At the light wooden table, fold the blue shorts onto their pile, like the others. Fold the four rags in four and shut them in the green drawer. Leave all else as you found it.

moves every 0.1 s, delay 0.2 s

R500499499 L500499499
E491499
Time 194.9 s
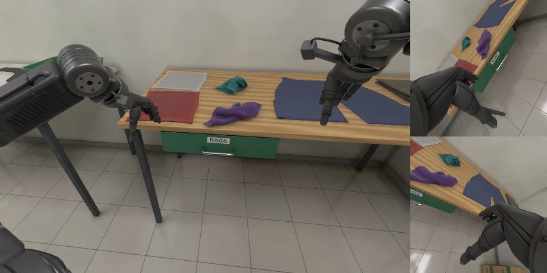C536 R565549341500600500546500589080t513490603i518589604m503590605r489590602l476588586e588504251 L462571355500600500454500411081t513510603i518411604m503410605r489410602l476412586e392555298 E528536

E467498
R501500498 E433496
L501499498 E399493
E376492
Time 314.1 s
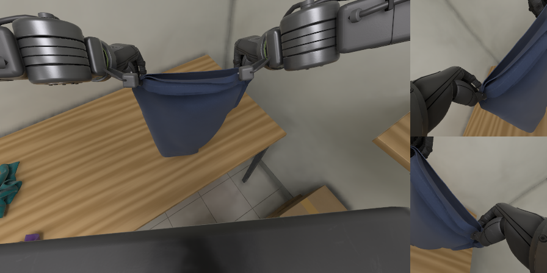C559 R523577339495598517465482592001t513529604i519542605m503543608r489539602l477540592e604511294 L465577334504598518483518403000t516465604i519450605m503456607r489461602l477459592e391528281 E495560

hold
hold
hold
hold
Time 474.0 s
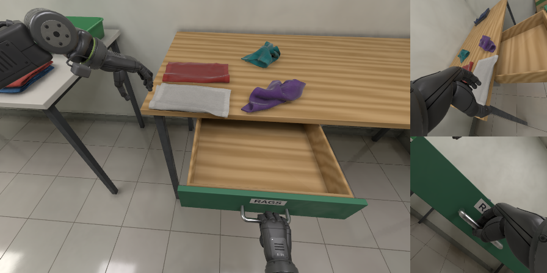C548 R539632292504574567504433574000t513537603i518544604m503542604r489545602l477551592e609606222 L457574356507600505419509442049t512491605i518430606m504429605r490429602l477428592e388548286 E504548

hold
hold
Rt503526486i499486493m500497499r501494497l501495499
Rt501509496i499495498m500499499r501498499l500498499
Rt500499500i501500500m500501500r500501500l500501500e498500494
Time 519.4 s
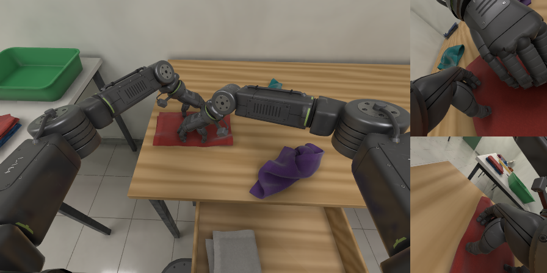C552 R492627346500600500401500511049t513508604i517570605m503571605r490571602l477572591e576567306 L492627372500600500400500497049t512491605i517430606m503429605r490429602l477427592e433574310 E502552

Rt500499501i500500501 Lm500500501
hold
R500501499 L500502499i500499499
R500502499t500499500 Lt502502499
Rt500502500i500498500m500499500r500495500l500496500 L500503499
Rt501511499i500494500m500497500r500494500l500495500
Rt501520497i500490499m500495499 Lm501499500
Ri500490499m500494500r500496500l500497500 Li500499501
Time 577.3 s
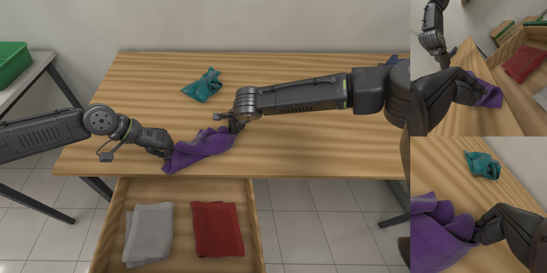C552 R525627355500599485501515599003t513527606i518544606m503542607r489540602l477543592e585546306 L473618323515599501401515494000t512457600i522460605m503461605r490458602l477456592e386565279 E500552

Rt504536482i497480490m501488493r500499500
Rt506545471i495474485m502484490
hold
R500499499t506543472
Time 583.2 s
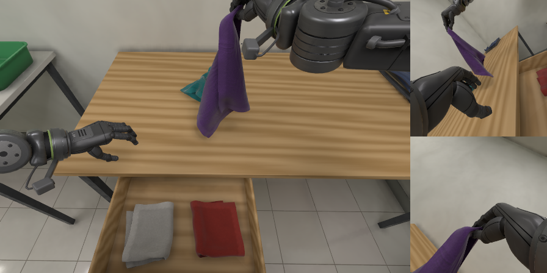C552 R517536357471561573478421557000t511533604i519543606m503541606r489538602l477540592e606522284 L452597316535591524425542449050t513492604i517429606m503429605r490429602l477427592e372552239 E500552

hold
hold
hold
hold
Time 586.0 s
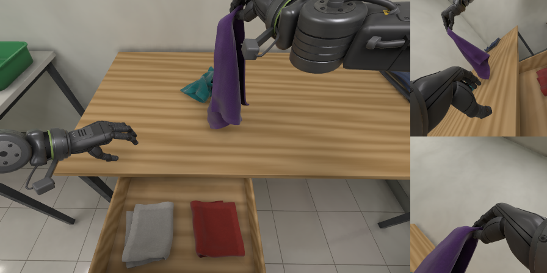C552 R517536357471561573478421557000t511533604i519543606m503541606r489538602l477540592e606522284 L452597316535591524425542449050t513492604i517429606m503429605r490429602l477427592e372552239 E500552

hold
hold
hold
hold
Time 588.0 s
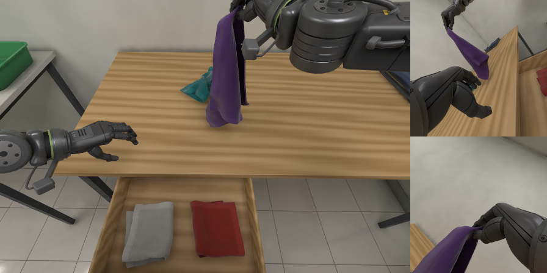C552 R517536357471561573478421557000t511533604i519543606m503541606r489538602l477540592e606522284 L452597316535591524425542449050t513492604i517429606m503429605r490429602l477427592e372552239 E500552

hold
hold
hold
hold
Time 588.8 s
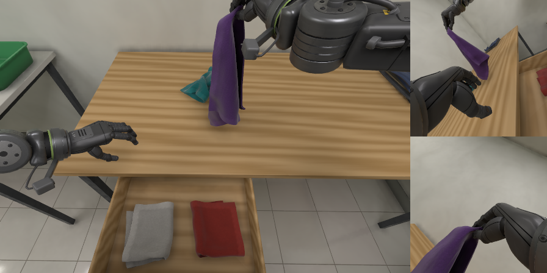C552 R517536357471561573478421557000t511533604i519543606m503541606r489538602l477540592e606522284 L452597316535591524425542449050t513492604i517429606m503429605r490429602l477427592e372552239 E500552

hold
hold
hold
hold
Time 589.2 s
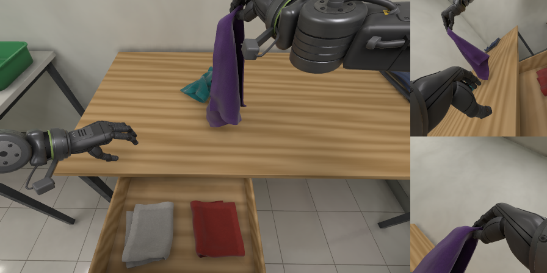C552 R517536357471561573478421557000t511533604i519543606m503541606r489538602l477540592e606522284 L452597316535591524425542449050t513492604i517429606m503429605r490429602l477427592e372552239 E500552

hold
hold
hold
hold
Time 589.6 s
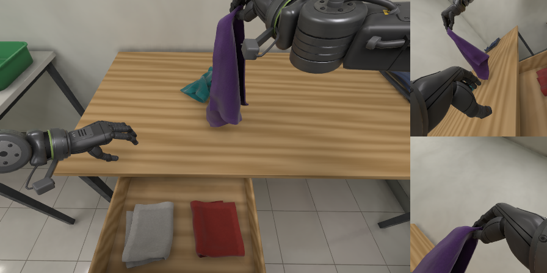C552 R517536357471561573478421557000t511533604i519543606m503541606r489538602l477540592e606522284 L452597316535591524425542449050t513492604i517429606m503429605r490429602l477427592e372552239 E500552

hold
hold
hold
hold
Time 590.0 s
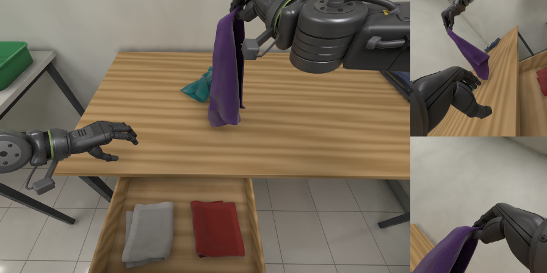C552 R517536357471561573478421557000t511533604i519543606m503541606r489538602l477540592e606522284 L452597316535591524425542449050t513492604i517429606m503429605r490429602l477427592e372552239 E500552

hold
hold
L503498502497499499500t500495500i500504500m500504500r500504500l500504500
L506496506494498497500m500505500r500505500l500505500
L509494511491498496500t500495500i500504500r500505500
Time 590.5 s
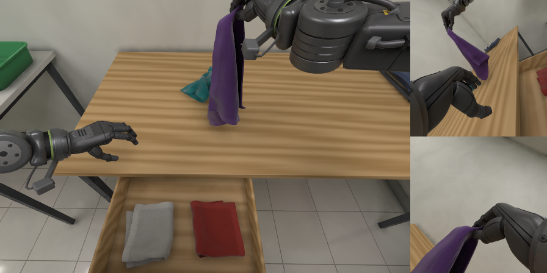C552 R517536357471561573478421557000t511533604i519543606m503541606r489538602l477540592e606522284 L452597316535591524425542449050t513492604i517429606m503429605r490429602l477427592e372552240 E500552

L510494513489498495500t500496500i500505500m500505500r500505500l500504500
L512493515488498494500t500496500i500505500m500505500r500505500l500504500
L513492516487497494500t500499500i500502500m500501500l500504500
L515492518485497493500t500490499i500506499m500502500
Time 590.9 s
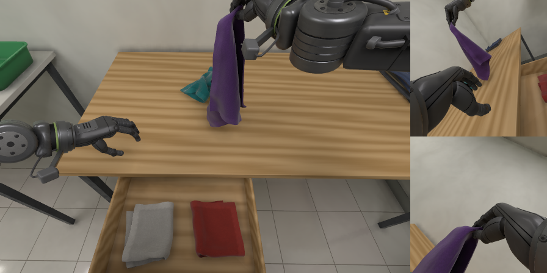C552 R517536357471561573478421557000t511533604i519543606m503541606r489538602l477540592e606522284 L455595320539591514429540442038t513486604i517435606m503436605r490435602l477433592e373553247 E500552

L516492519484496493500t500499500i500501500
L518492520483496492500t500493499i500505499m500503500
L519492521483496492500t500503500i500499500m500501500e511503535
L520493521483497492500e513502536
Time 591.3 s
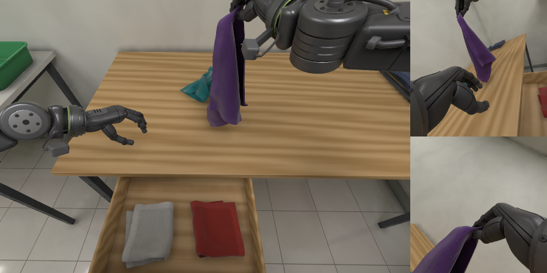C552 R517536357471561573478421557000t511533604i519543606m503541606r489538602l477540592e606522284 L460593326546589499434534433030t513481604i517439605m503438605r490438602l477436592e375556258 E500552

L521494522482497492500m500499500
L522495522482496491500
L522496522482495491500
L522497522483494489500
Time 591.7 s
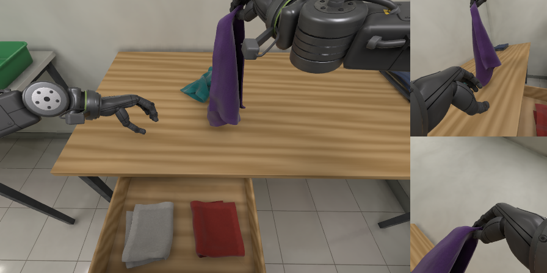C552 R517535357471561573478421557000t511533604i519543606m503541606r489538602l477540592e606522284 L467590333555582482439524424032t513483604i517439605m503439605r490438602l477436592e380556270 E500552

L522498521485494488500
L523498521486493486500
L523498520487493486500
L523499519488493487500
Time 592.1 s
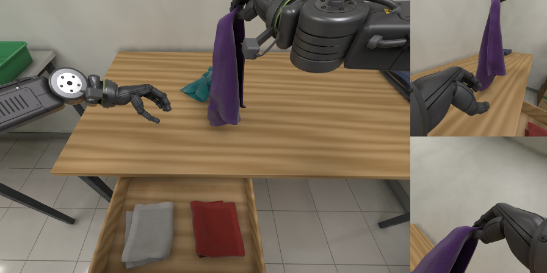C552 R517535357471561573478421557000t511533604i519543606m503541606r489538602l477540592e606522284 L475589341567568470447515416032t513483604i517439605m503438605r490438602l477436592e385560279 E500552

L523499518488493487500
L523500517489493488500
L522500516489494489500
L520499514490495490500
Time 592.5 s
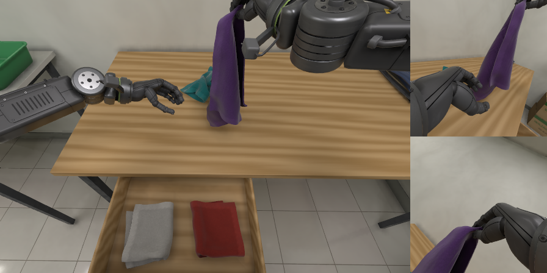C552 R517535357471561573478421557000t511533604i519543606m503541606r489538602l477540592e606522284 L484588347579551466456509411032t513483604i517439605m503438605r490438602l477436592e391565285 E500552

L518500513491495491500
L516500511492495492500
R500499498 L514500509494496493500
L509500505496497495500
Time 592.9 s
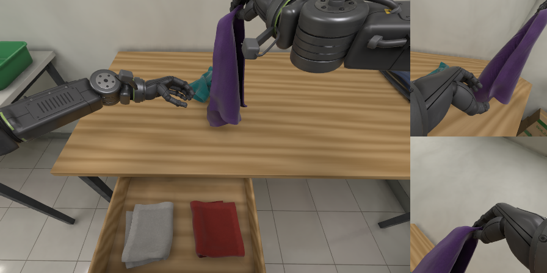C552 R517535357471561573478421557000t511533604i519543606m503541606r489538602l477540592e606522284 L491587353586537466462502407032t513483604i517439605m503438605r490438602l477436592e396569290 E500552

hold
hold
hold
hold
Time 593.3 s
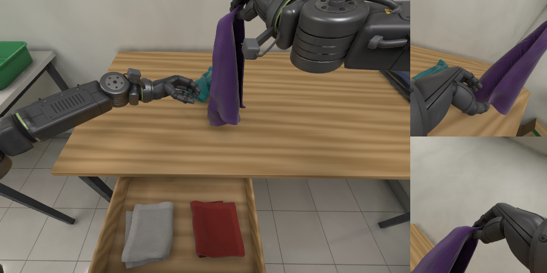C552 R517535356471561573478421557000t511533604i519543606m503541606r489538602l477540592e606522284 L494587355589531467465500406032t513483604i517439605m503438605r490438602l477436592e398570291 E500552

hold
hold
L499499499
hold
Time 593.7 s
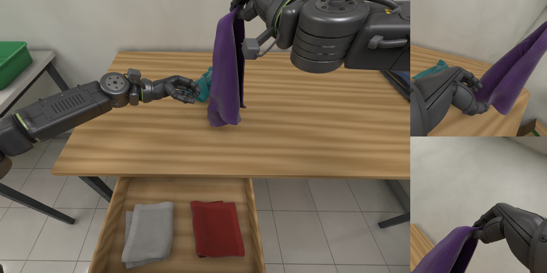C552 R517535356471561573478421557000t511533604i519543606m503541606r489538602l477540592e606522284 L494587355589531467465500406032t513483604i517439605m503438605r490438602l477436592e398570291 E500552

hold
hold
hold
hold
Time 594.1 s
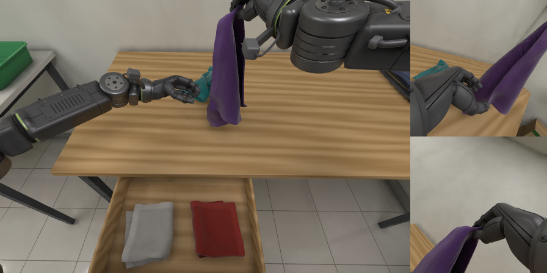C552 R517535356471561573478421557000t511533604i519543606m503541606r489538602l477540592e606522284 L494587355589531467465500406032t513483604i517439605m503438605r490438602l477436592e398570291 E500552

hold
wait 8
L504500499
L509501499
L513502498
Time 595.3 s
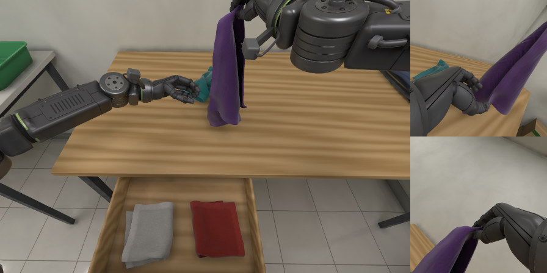C552 R517535356471561573478421557000t511533604i519543606m503541606r489538602l477540592e606522284 L494587355589531467465500406032t513483604i517439605m503438605r490438602l477436592e398570291 E500552

L516503497
L518504496
L520505495
L519505494
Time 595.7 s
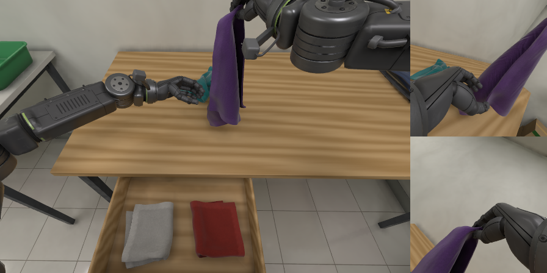C552 R517535356471561573478421557000t511533604i519543606m503541606r489538602l477540592e606522284 L498588355589531467465500406032t513483604i517439605m503438605r490438602l477436592e400571293 E500552

L519505492
L518505491
L517504491
L514504492
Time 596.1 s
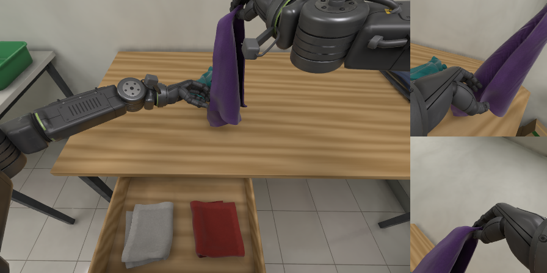C552 R517535356471561573478421557000t511533604i519543606m503541606r489538602l477540592e606522284 L505591353589531467465500406032t513483604i517439605m503438605r490438602l477436592e403572295 E500552

L511503493
L506502495
L503501496
hold
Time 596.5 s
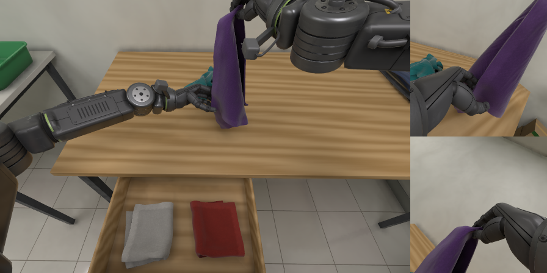C552 R517535356471561573478421557000t511533604i519543606m503541606r489538602l477540592e606522284 L510592350589531467465500406032t513483604i517439605m503438605r490438602l477436592e405572296 E500552

hold
hold
hold
hold
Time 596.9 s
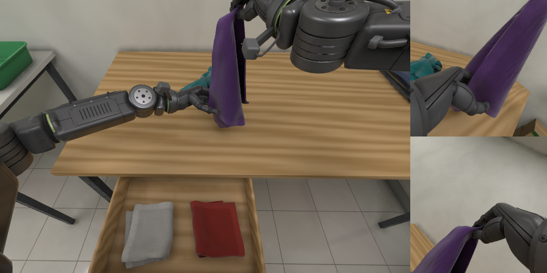C552 R517535356471561573478421557000t511533604i519543606m503541606r489538602l477540592e606522284 L510592350589531467465500406032t513483604i517439605m503438605r490438602l477436592e405572296 E500552

hold
hold
Ri495475486
hold
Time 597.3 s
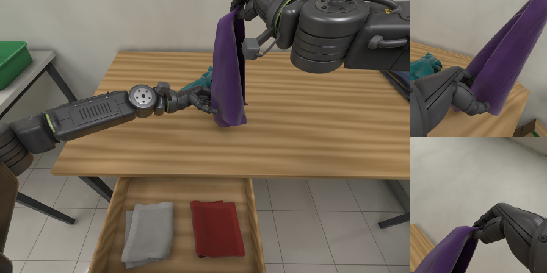C552 R517535356471561573478421557000t511533604i519543606m503541606r489538602l477540592e606522284 L510592350589531467465500406032t513483604i517439605m503438605r490438602l477436592e405572296 E500552

hold
hold
hold
hold
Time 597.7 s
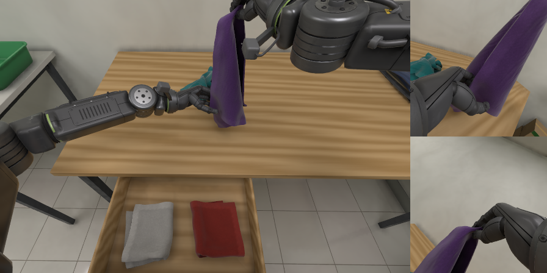C552 R517535356471561573478421557000t510533604i519543606m503541606r489538602l477540592e606522284 L510592350589531467465500406032t513483604i517439605m503438605r490438602l477436592e405572296 E500552

hold
hold
hold
hold
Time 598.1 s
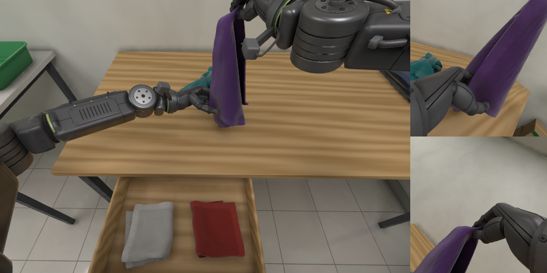C552 R517535356471561573478421557000t510533604i519543606m503541606r489538602l477540592e606522284 L510592350589531467465500406032t513483604i517439605m503438605r490438602l477436592e405572296 E500552

hold
hold
Lr500501500
Lt500496500i500504500m500505500r500505500l500505500
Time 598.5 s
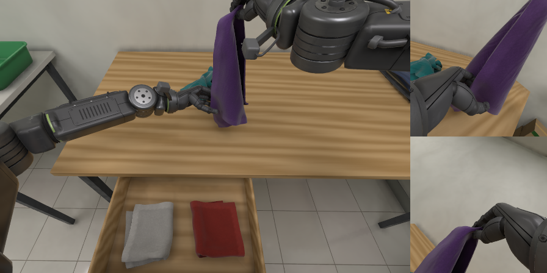C552 R517535356471561573478421557000t510533604i519543606m503541606r489538602l477540592e606522284 L510592350589531467465500406032t513483604i517439605m503438605r490438602l477436592e405572296 E500552

Lr500505500
Li500504500r500505500l500505500
Lt500497500i500504500m500505500r500505500l500505500
Lt500497500i500504500r500505500l500505500
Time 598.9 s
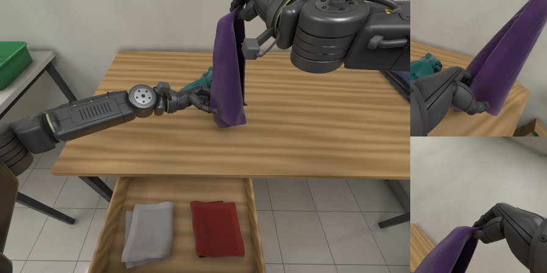C552 R517535356471561573478421557000t510533604i519543606m503541606r489538602l477540592e606522284 L510592350589531467465500406025t513480604i517442605m503442605r490442602l476441592e405572296 E500552

Li500504500m500505500r500505500l501506500
Lt500497500i500504500m500505500r500506500l501506500
Lt500497500i500504500m500505500r500506500l500506500
Lt500497500i500504500m500505500r500506500l500506500
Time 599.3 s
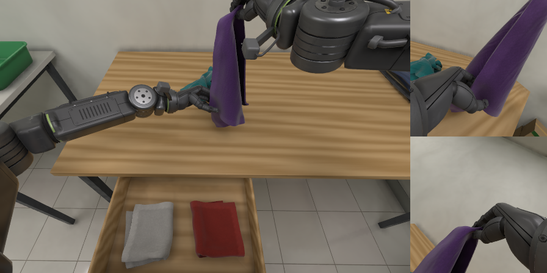C552 R517535356471561573478421557000t510533604i519543606m503541606r489538602l477540592e606522284 L510592350589531467465500406018t513477604i517447605m503447605r490448602l477447592e405572296 E500552

Lt500496500i500505500m500505500r500506500l500506500
Li500505500m500505500r500506500l500506500
Lt500496500i500505500m500505500r500506500l500506500
Lt500496500i500505500m500505500r500505499l500505500
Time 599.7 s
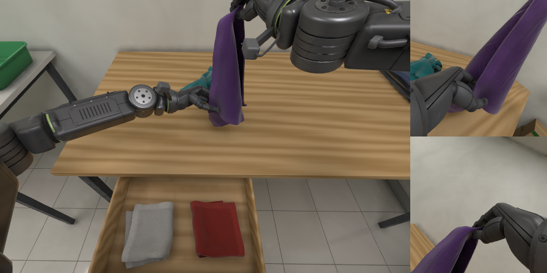C552 R517535356471561573478421557000t510533604i519543606m503541606r489538602l477540592e606522284 L510592350589531467465500406008t513474604i517452605m503454605r490456603l477454592e405572296 E500552

Lt499496501i500505500m500505500
Lt500495500i500506499m500505500
Lt500493499i500506498r500501500
Lt500492499
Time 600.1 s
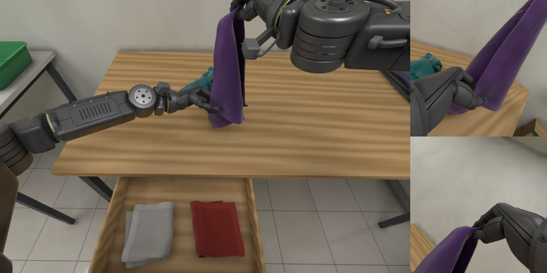C552 R517535356471561573478421557000t510533604i519543606m503541606r489538602l477540592e606522284 L510592350589531467465500406002t513472605i518456606m503459606r490461602l476460592e405572296 E500552

Lt502479492i499511495m501506496
Lt504465482i498519491m501511493
Lt506456472i497525486m502514491
hold
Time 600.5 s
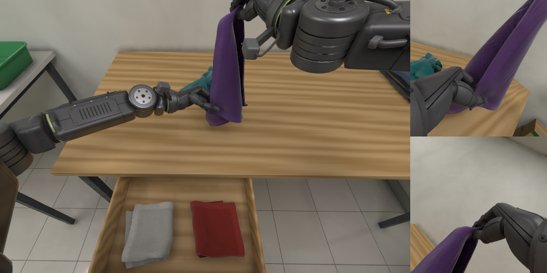C552 R517535356471561573478421557000t510533604i519543606m503541606r489538602l477540592e606522284 L510592350589531467465500406000t513470605i518456606m504460606r489462602l476460592e405572296 E500552

hold
hold
Li497526486
hold
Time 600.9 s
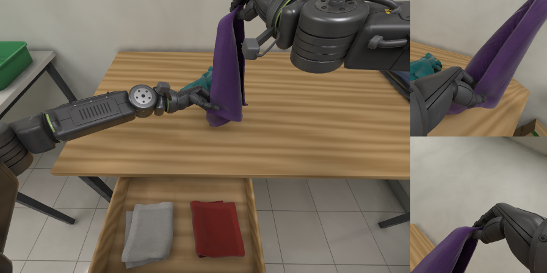C552 R517535356471561573478421557000t510533604i519543606m503541606r489538602l477540592e606522284 L510592350589531467465500406000t512469605i518456606m503460606r489462602l476460592e405572296 E500552

hold
hold
hold
hold
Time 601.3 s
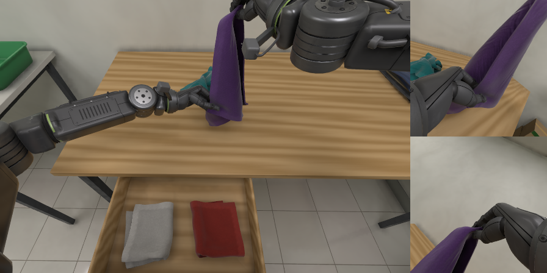C552 R517535356471561573478421557000t510533604i519543606m503541606r489538602l477540592e606522284 L510592350589531467465500406000t512469605i518456606m503461606r489462602l476460592e405572296 E500552

hold
hold
hold
hold
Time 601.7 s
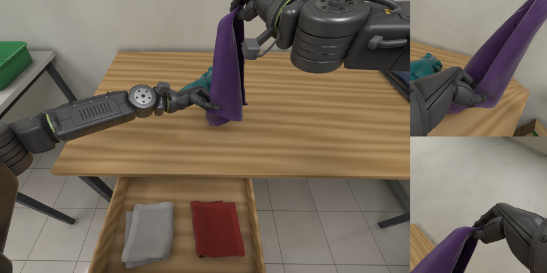C552 R517535356471561573478421557000t510533604i519543606m503541606r489538602l477540592e606522284 L510592350589531467465500406000t512469605i518456606m503461606r489462602l476460592e405572296 E500552

hold
Le503511498
Le503518495
R501500499 L497498499501500502500
R502500499499500499500 L493494499503499504500e496500497
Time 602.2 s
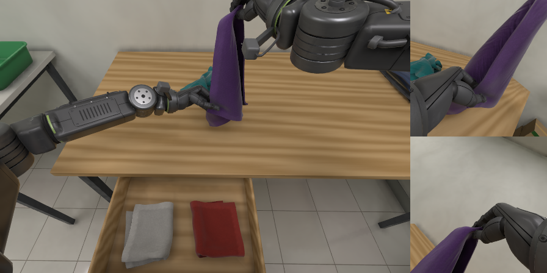C552 R517535356471561573478421557000t510533604i519543606m503541606r489538602l477540592e606522284 L510592350589531467465500406000t512469605i518456606m503461606r489462602l476460592e405574295 E500552

R504500498499501499500 L488489499506498506500
R505500498498502499500 L485486499507498508500
R506501497498502499500 L483483499508497509500
R506502498498502499500 L482483499508497510500
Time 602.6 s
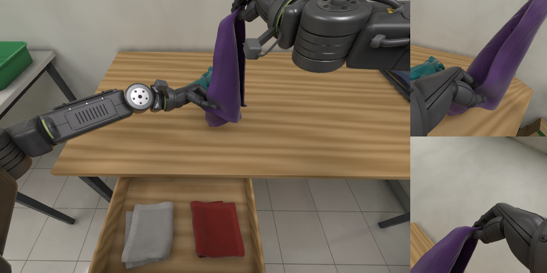C552 R518536356472563573478422558000t510533604i519543606m503541606r489538602l477540592e607521283 L507590350588538471467503406000t512469605i518456606m503461606r489462602l476460592e402571294 E500552

R507502498498502499500 L481481500510497511500
R507502498497502499500 L480480500510497512500
R507502498497502499500 L479479499511497513500
R507503498497503499500 L479479498511496514500
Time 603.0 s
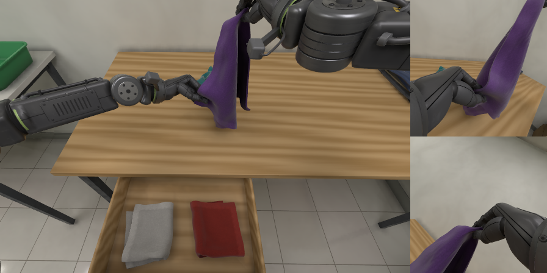C552 R521537356475565571478424561000t510533604i519542606m503541606r489538602l477540592e608521282 L500584351583552479470509405000t512469605i518456606m503461606r489462602l476460592e397559293 E500552

R507503498497503499500 L480478498512496515500
R508504498496503499500 L480478499512496515500e490472489
R507505497496503498500 L481478499513496516500
R507505497496503498500 L482478499513496516500
